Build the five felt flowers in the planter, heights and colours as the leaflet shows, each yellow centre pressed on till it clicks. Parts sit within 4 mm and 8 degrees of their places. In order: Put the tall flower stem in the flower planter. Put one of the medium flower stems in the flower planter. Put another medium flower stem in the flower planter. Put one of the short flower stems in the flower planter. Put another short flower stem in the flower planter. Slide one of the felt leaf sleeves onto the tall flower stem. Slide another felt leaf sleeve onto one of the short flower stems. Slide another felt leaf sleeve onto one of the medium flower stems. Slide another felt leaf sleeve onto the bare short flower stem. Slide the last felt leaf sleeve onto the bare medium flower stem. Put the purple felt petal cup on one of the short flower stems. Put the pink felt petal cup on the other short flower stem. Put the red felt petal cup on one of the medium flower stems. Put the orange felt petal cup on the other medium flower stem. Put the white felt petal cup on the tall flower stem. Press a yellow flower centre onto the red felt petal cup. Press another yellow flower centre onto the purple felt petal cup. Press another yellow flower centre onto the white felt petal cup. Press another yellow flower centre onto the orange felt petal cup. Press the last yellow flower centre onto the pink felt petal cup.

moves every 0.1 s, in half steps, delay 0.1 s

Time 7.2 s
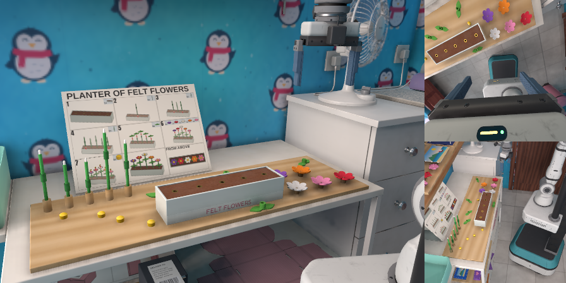C518 R566532445500600500599500513110e604463362

hold
B500500502
B500500507
B500500515
B501500527
B501500538
R498500501 B501500548
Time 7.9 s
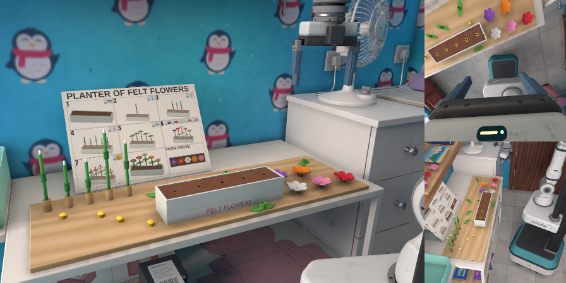C518 R564532445500600500599500515110e604463362

B501500557
R499500498 B502500567
B502500576
R499500498 B502500585
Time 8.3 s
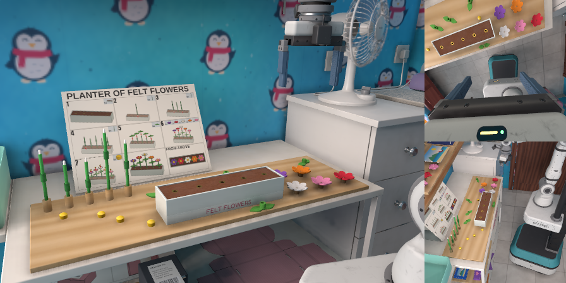C518 R555532441501600500597500525110e603463363

B502501593
B502501600
B503501606
R500500500500498500500 B503501612
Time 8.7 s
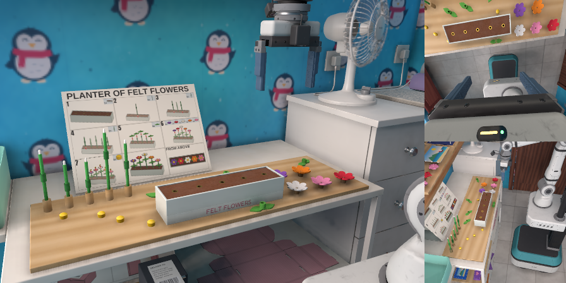C518 R541532432501600500591500541110e602463363

B503501616
R497500499 B502501617
B503502622
B504503624
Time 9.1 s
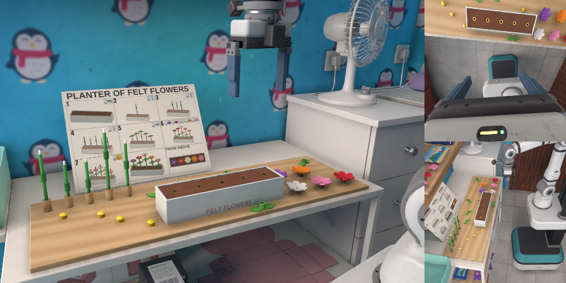C518 R525532416501600500579500562110e600463364

B501500624
B501502624
B504505621
B500500614
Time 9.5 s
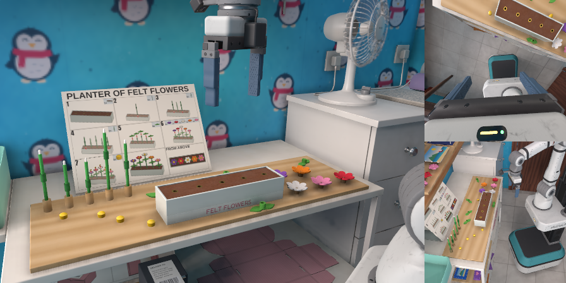C518 R512531395500600500559500581110e597463364

B499500611
B503506603
R484508494 B501501595
B500500593
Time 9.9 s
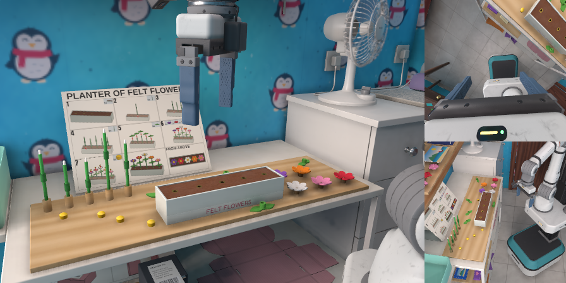C518 R502532370501600501537499593110e594463363

B503504587
B501501581
B499501576
B501503569
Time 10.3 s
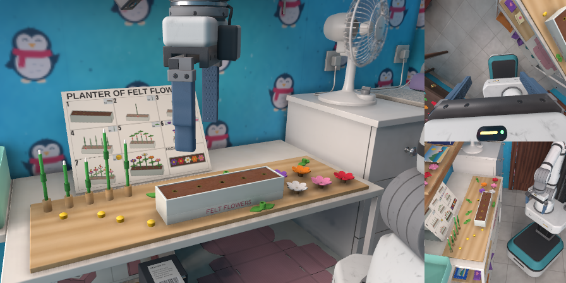C518 R502532352501600501518499598110e593463363

R493504494 B500502563
B500502556
B501503547
B500503538
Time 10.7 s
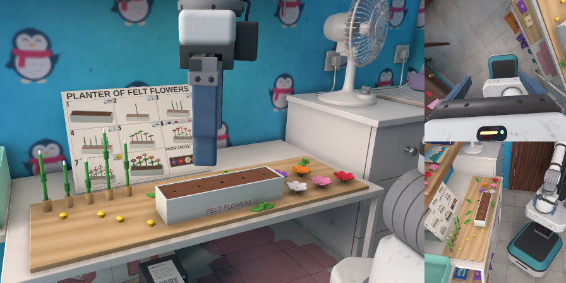C518 R504531340500600500504500600110e592463362

R502500504500502500500 B499502528
B499503519
R497502499 B504503512
B515503507
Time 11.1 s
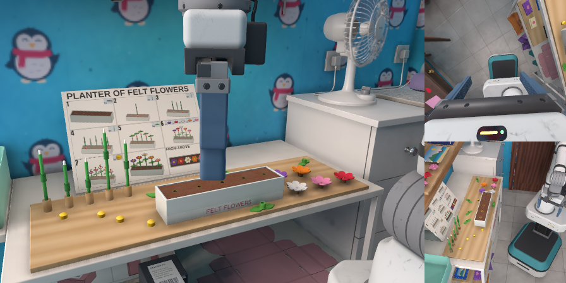C518 R504532334501600501499499600110e592463362

B528503502
B537501492
B543500489
R498500501 B544499488
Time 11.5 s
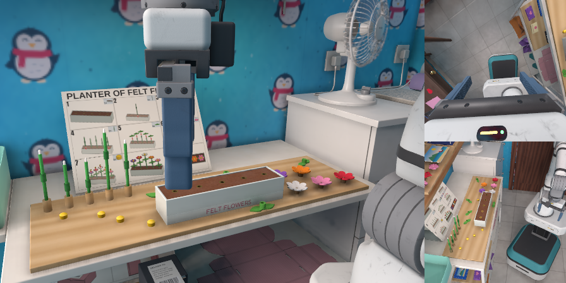C518 R495532330500600501496499600110e581463361

B541499488
B534499488
B523499488
hold
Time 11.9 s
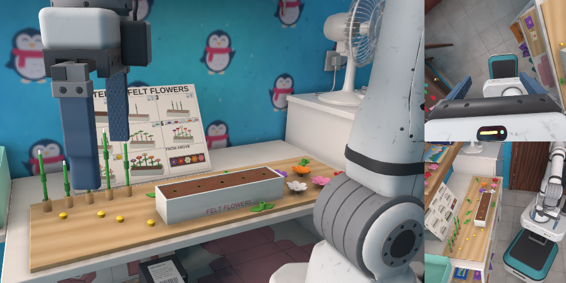C518 R478532329501600501496499600110e564463360

hold
hold
hold
hold
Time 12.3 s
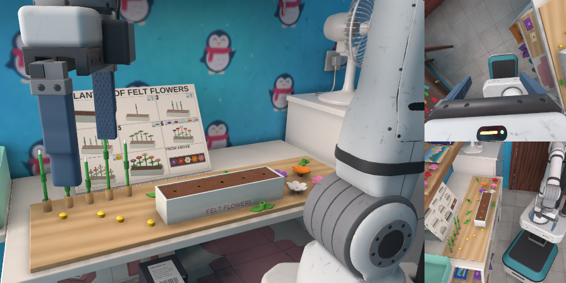C518 R476532330500600501497499600110e562463360

hold
R500498504500500500460 B500500500
R494498520500500500460
R487496544498500501460
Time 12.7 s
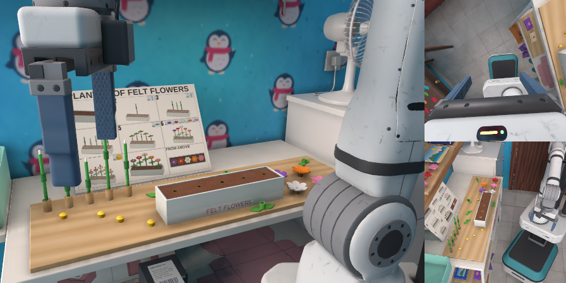C518 R475532331500600501497499600110e562463360

R479502574498500501460
R472508595500498500460
R467516608502496499460
R466518611502496499460
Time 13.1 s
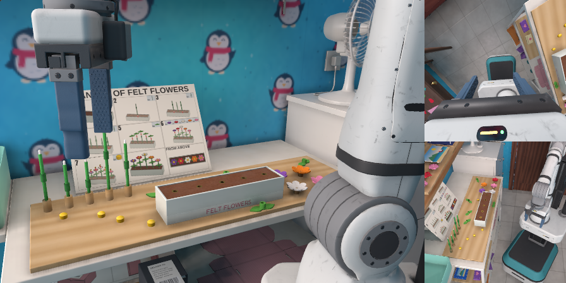C518 R472532344500600499497501600075e562463358

R467520613501496502460
R467522613501496502467
R467522613503494501500
R467522613
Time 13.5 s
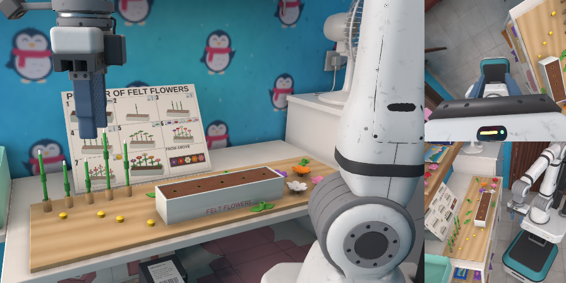C518 R465536366500600499494501600039e555463357

R467522613503494501500
R468524612
R468524612502496499500
R467524613502496499500
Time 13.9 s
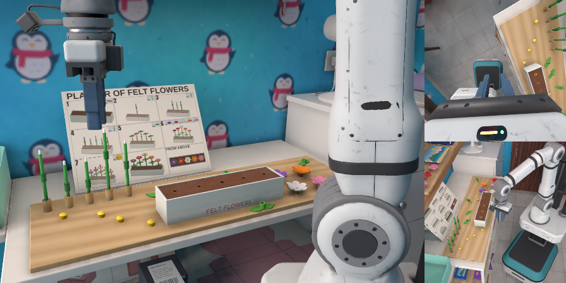C518 R458541389500600499490501599024e544463360

R466526611503494501500
R466526611501494502500
R466524611501494502500
R467526613
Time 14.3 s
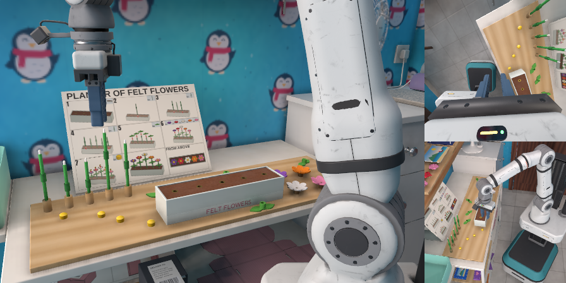C518 R452545411500600499487501599024e531466369

R468526610502496499500
R468526610502494499500
R468528610
R468528610503496501500
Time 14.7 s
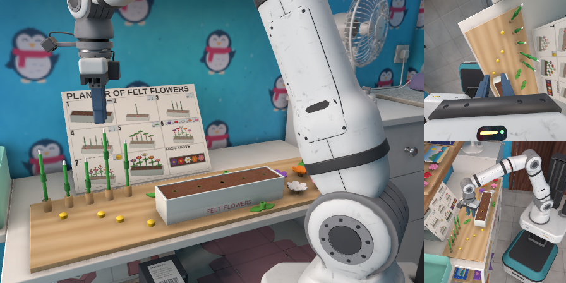C518 R445551434500600499483501599024e518473382

R469528605503496501500
R471528598
R477526575501498502500
R484520551
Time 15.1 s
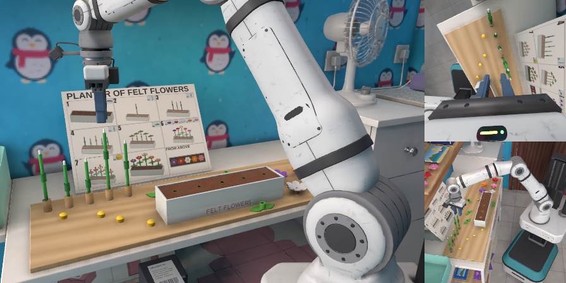C518 R440556453500600499481501598024e508483396

R492510526
hold
hold
hold
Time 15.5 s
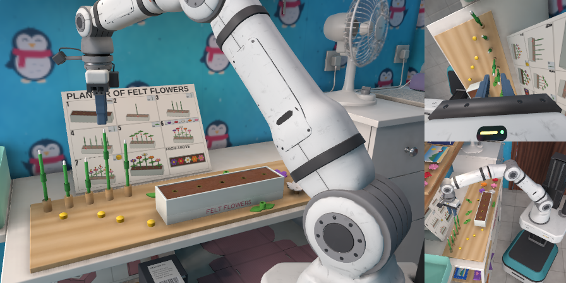C518 R437559463500600499480500598024e504488401

hold
R505520496
R506544493
R506564493
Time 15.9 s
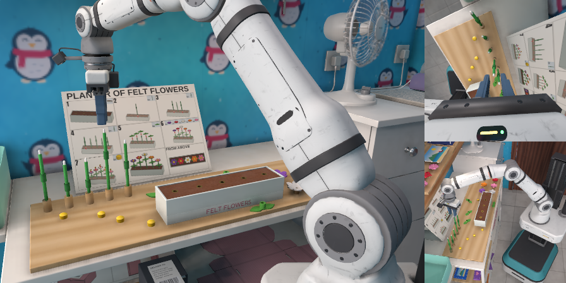C518 R437560462500600500480500598024e505487400

R501570497
R500560500
R500540500
R502518499
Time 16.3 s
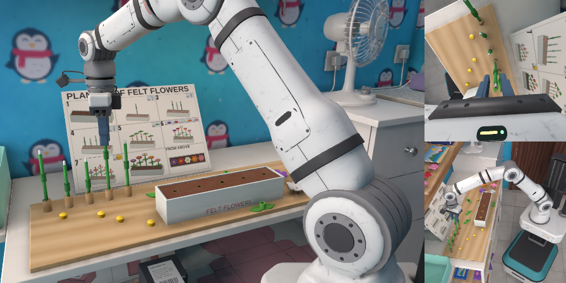C518 R438573462500600500480500598024e503489402

R502506499
hold
R500500500500500500482
hold
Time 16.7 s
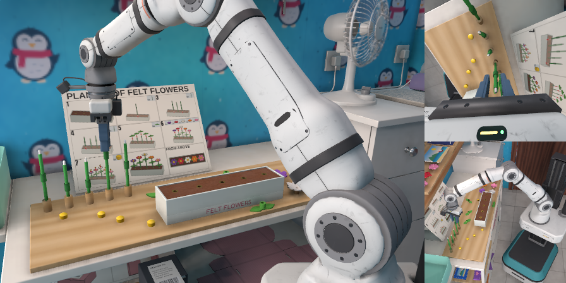C518 R438576462500600500480500598024e503489402

hold
hold
hold
hold
hold
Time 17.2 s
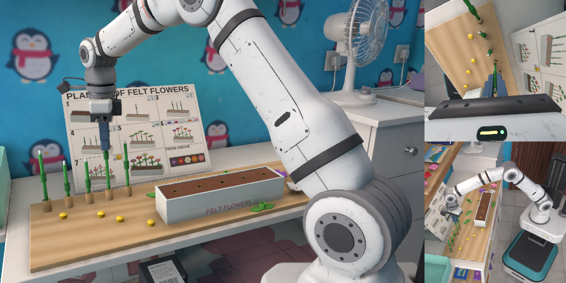C518 R438576462500600500480500598006e503489402

hold
R500480500
R500458500
R502440499
R509434500
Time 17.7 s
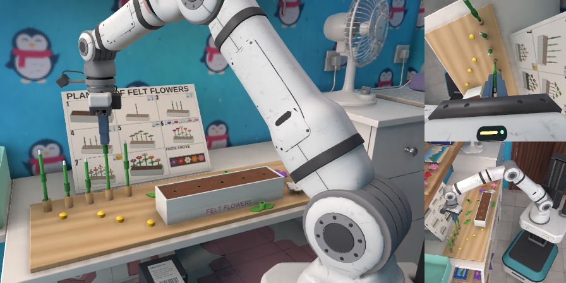C518 R438571462500600500480500598006e504488401

R541438498500498500500
R578448497500494500500
R607462497500490500500
R616476497499488498500
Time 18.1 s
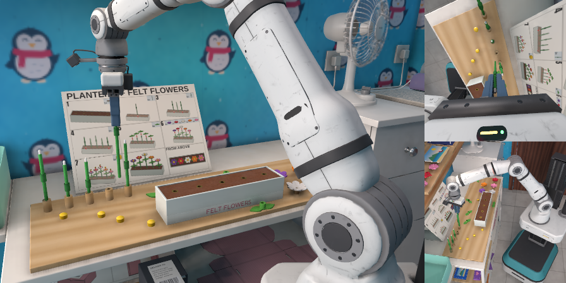C518 R448559461499600500477500597006e511482398

R616488497499488498500
R617492496499486498500
R617494496502486499500
R617494496502486499500
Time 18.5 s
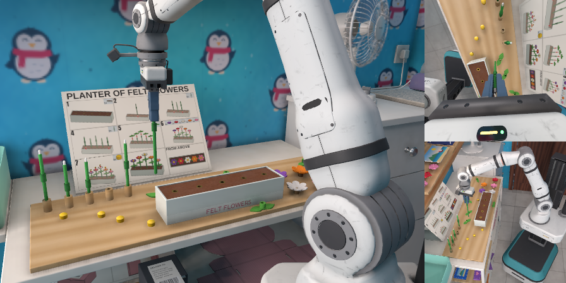C518 R472557460499600499468500595006e525473391

R616496494499486498500
R616498494499488498500
R613502496499488498500
R605504497502490499500
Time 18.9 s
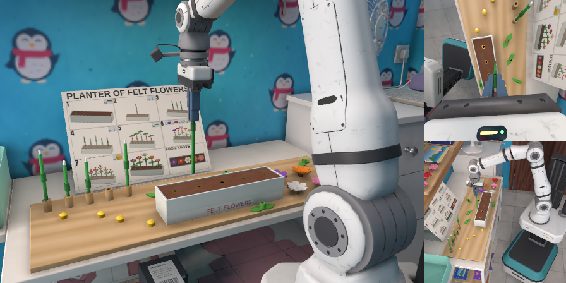C518 R496556459499600500460500592006e538468383

R583508499501492497500
R556508498
R526506499
hold
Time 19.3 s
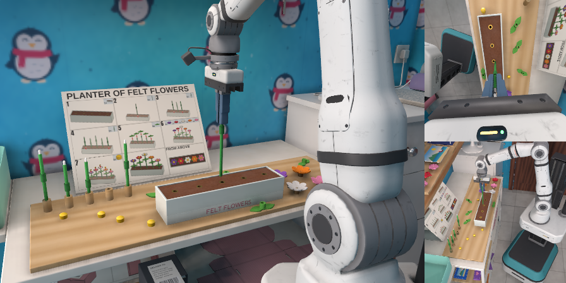C518 R512558458500600500455500589006e544466379

R500500500
hold
R500502500
R499508494
R498516490
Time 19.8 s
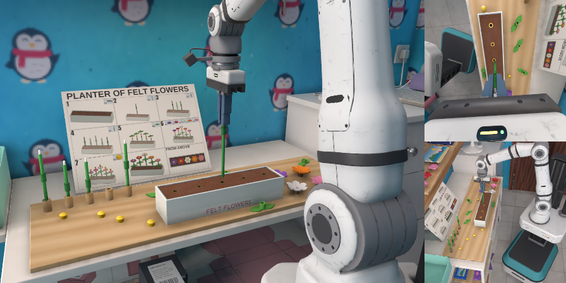C518 R512558458500600500455500590006e544466378

R498518490
R498520496
R500524500
R500526500
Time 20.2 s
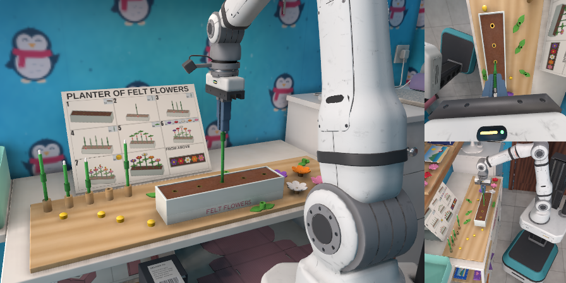C518 R512562457500600500455500589006e544466378

R500528500
R500528500
R500526500
R500522500
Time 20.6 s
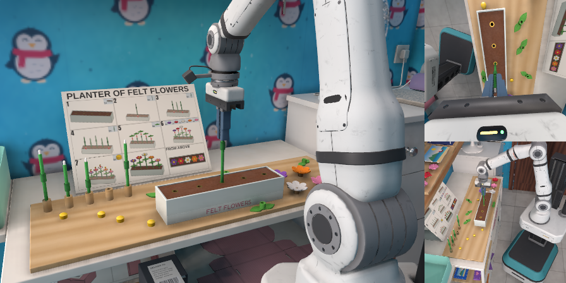C518 R512568457500600500455500590006e543466381

R500514500
hold
hold
R500504500500500500518
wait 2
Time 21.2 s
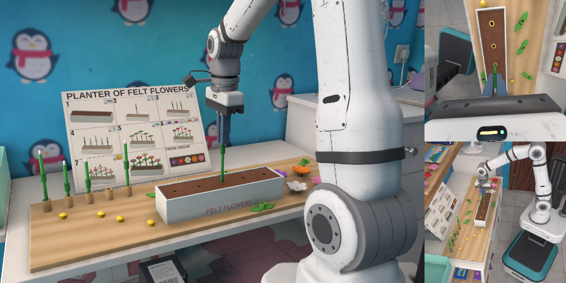C518 R512570457500600500455500590006e543467382

hold
hold
hold
hold
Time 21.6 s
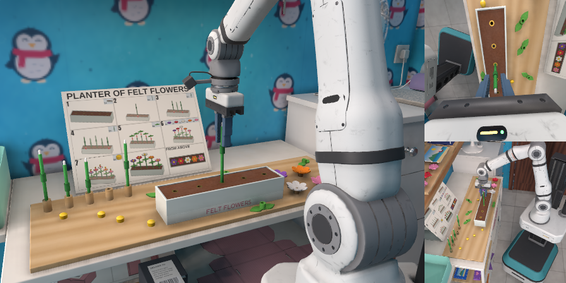C518 R512570457500600500455500590024e543467382

R500500500
hold
hold
hold
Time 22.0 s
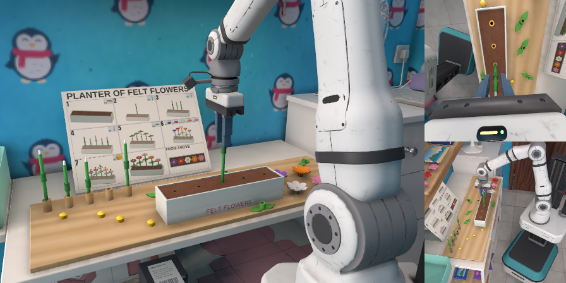C518 R512570457500600500455500590024e543467382

R500482500
R500460500
R500434500
R496420502
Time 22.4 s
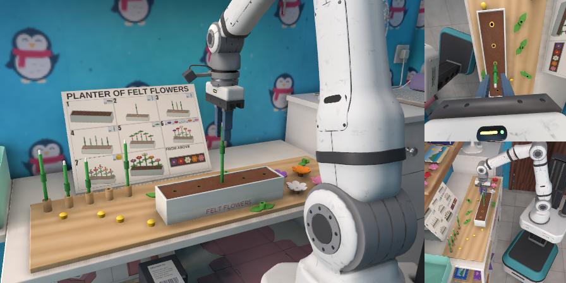C518 R512565457500600500455500590024e543466380

R476422505
R448436507
R419470511498500501500
R401500515
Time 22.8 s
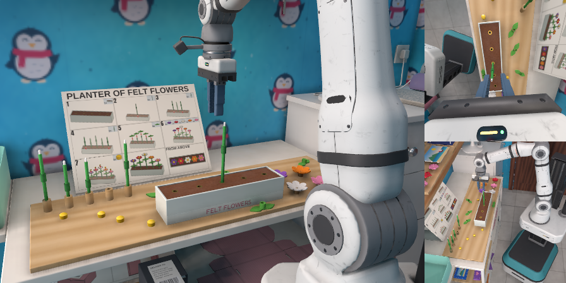C518 R505550458500600500455500590024e544466377

R393522517
R393528517
R395532516
R395534516
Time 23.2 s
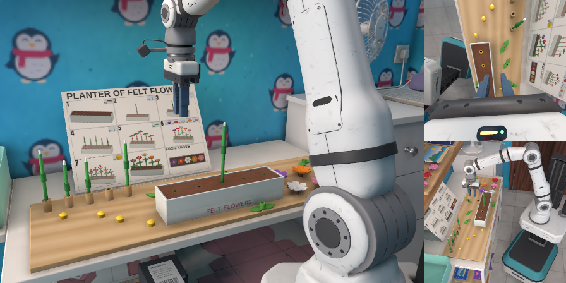C518 R483554461500600500455501590024e534469386

R395536516
R399536514
R403536514
R409534514
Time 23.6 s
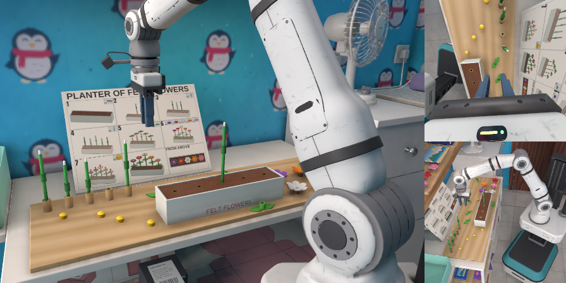C518 R462562465501600499455501589024e521477396

R430530511
R455526508
R480514505
R495504503
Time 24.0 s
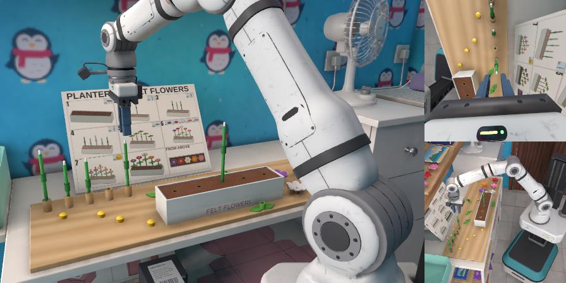C518 R449568467500600500455501589024e510484401

hold
R502500499
R500504500
R500522500
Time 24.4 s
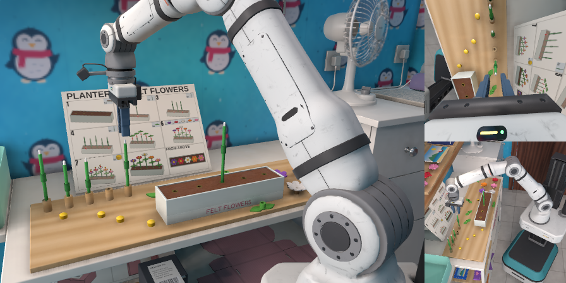C518 R449568467500600500455500590024e510485402

R503544501
R503564501
R500568500
R500558500
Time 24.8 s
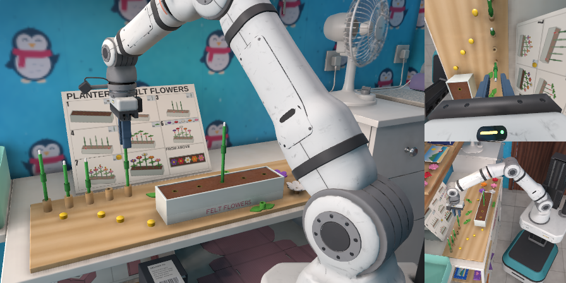C518 R449578467500600500455500590024e509487403

R500540500
R500518500
R502506499
hold
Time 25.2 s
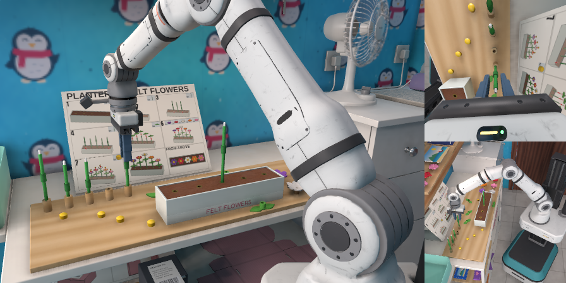C518 R449585467500600500455500589024e507489405

R500500500500500500482
hold
hold
hold
